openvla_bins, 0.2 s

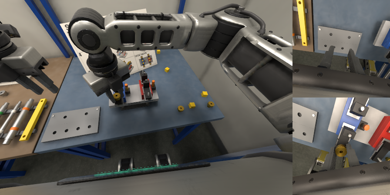R -106 -4 360, 0 58 82, 72 -56 40, 26. L -313 -25 311, 0 58 81, 99 -10 7, 36. Base. Head -6 54. Camera 425, 0 -58 -81

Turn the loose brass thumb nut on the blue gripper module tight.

128 128 128 127 180 200 0 128 128 128 128 128 128 83 128 128 128 128 128
